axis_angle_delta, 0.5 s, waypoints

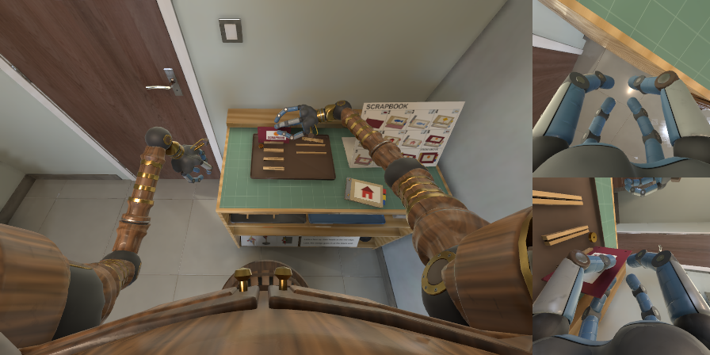R 796 -82 121, 2 94 -34, 76 21 62, 33, tips 0 -27 179, 27 0 179, 0 26 179, -27 0 179. L 612 281 34, 14 -25 -96, -29 -94 20, 40, tips 0 30 179, 30 0 179, 0 -29 179, -30 0 179. Base. Camera 104 -2 848, 50 -1 -87, -3 -100 0

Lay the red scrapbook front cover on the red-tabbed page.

right position: -0.1 0.0 -2.9; rotation: -0.97 -0.22 -0.12 0.2; gripper: 3.3; middle: 0.0 0.0 0.0; ring: 0.0 0.0 0.0
left position: 0.0 0.0 0.0; gripper: 4.0; index: 0.0 0.0 0.0; middle: 0.0 0.0 0.0; ring: -0.1 0.0 0.0
base: 0.0 0.0 0.0
